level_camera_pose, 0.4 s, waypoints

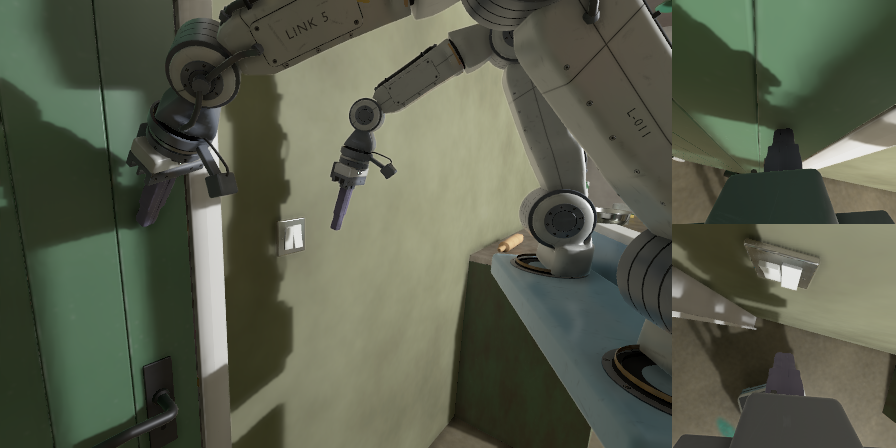R 4 163 801, -24 96 12, 53 3 85, 0. L -258 92 489, -53 71 46, 46 -21 86, 0. Camera 1399, 0 20 98, 100 -2 0
R501541450476596512553503585000 L436523372447571546546479586000

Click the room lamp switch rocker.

R486553458466591522567507574000 L432523376446570546546479586000
